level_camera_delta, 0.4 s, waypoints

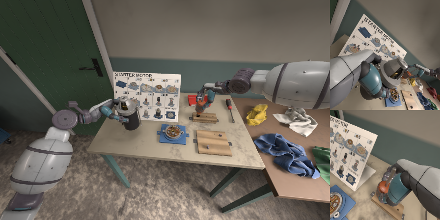R 219 466 553, -30 95 -5, -15 0 99, 46, tips 21 24 153, 34 90 155, 9 91 154. L -186 430 439, 95 30 -6, -4 -8 -100, 77, tips 13 -11 153, 32 -106 155, 8 -110 155. Base. Camera 610, 0 69 73, 100 0 0

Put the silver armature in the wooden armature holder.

R498519500499500500485t506545485i497477494m499479493 L499496497501500500486t512454492i499524498m500526495 B500500500
